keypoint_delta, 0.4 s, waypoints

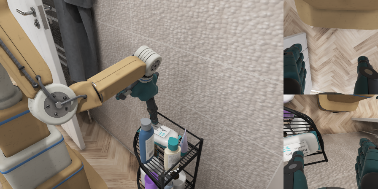R -34 565 715, -15 94 30, -66 -32 68, 156, tips 0 -97 180, 43 93 184, 14 93 184, -14 93 184, -43 93 184. L -747 931 917, 0 99 14, -69 10 -72, 156, tips 0 96 181, 43 -93 184, 14 -93 184, -14 -93 184, -43 -93 184. Camera 1331, -2 58 81, 100 4 0

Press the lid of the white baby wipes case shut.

R428462525497501500499499501t500501500i500500500m500500500r500500500l500500500 L500500500
